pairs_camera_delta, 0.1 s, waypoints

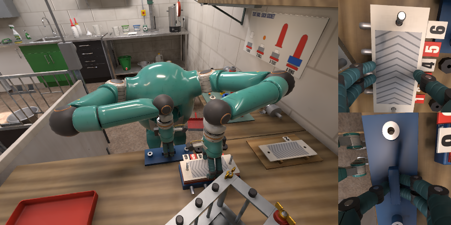R -3 163 653, 7 81 59, 12 58 -81, 10, tips 0 -14 145, 12 13 147, -12 14 146. L 141 188 546, 6 80 59, -13 -58 80, 58, tips 0 38 145, 12 -37 146, -12 -37 147. Base. Camera 552, -5 -80 -60

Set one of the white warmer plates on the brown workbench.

R: position x=-1 y=+0 z=-1 rotation rx=+0.0 ry=+0.0 rz=+0.0 grip=+6 thumb thumb_x=+0 thumb_y=-3 thumb_z=+0 index index_x=+0 index_y=+4 index_z=+0 middle middle_x=+0 middle_y=+4 middle_z=+0 | L: position x=+1 y=+1 z=+2 rotation rx=+0.7 ry=+0.0 rz=+0.4 grip=-15 thumb thumb_x=+0 thumb_y=-33 thumb_z=-11 index index_x=+0 index_y=+26 index_z=-6 middle middle_x=+0 middle_y=+25 middle_z=-6 | base forward=-1 left=+0 turn_left=+0.0
